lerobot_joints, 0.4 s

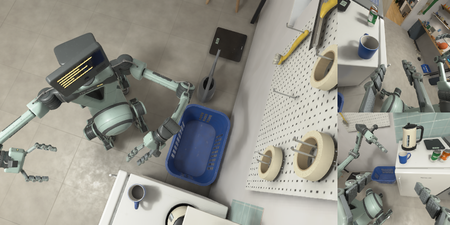R joints 105 70 -45 101 -55 91 17, 450 -243 1119, 43 70 -57, 67 -67 -32, 116. L joints 85 41 -43 92 -67 80 32, 570 61 1022, 17 -83 -53, -49 -53 69, 50. Torso joints 169. Camera 722 160 2181, -23 11 -97, 44 90 0
{"right_j1.pos": 104.6, "right_j2.pos": 69.6, "right_j3.pos": -44.5, "right_j4.pos": 100.7, "right_j5.pos": -55.0, "right_j6.pos": 91.0, "right_j7.pos": 16.6, "right_grip.pos": 100, "left_j1.pos": 85.1, "left_j2.pos": 41.4, "left_j3.pos": -43.4, "left_j4.pos": 92.4, "left_j5.pos": -67.0, "left_j6.pos": 80.2, "left_j7.pos": 32.0, "left_grip.pos": 43, "t1.pos": 168.6}

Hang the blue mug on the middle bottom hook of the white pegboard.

{"right_j1.pos": 104.5, "right_j2.pos": 69.6, "right_j3.pos": -44.5, "right_j4.pos": 100.7, "right_j5.pos": -54.9, "right_j6.pos": 90.9, "right_j7.pos": 16.6, "right_grip.pos": 100, "left_j1.pos": 95.8, "left_j2.pos": 29.6, "left_j3.pos": -55.7, "left_j4.pos": 87.5, "left_j5.pos": -79.5, "left_j6.pos": 84.3, "left_j7.pos": 44.7, "left_grip.pos": 43, "t1.pos": 168.6}
